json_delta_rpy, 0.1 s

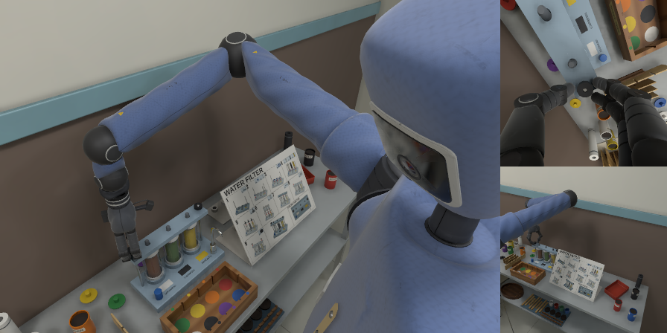R 721 -152 1066, 1 0 -100, -69 72 0, 29, tips 0 -27 177, 15 25 178, -15 25 178. Base. Camera 148 288 1822, 33 -74 -58, -91 -42 2

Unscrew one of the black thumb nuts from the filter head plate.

{"arm": {"position": {"x": -0.7, "y": -0.1, "z": -0.1}, "rotation": {"roll": 0.0, "pitch": 0.0, "yaw": -10.3}}}
